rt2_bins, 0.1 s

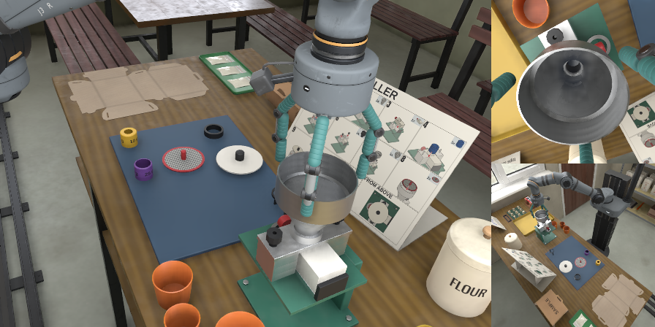R 580 -324 299, 2 -2 -100, -20 98 -2, 126. Base. Camera 204 -689 710, 45 66 -60, 85 -52 7

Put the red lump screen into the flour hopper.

0 128 128 131 128 128 128 3 128 128 128
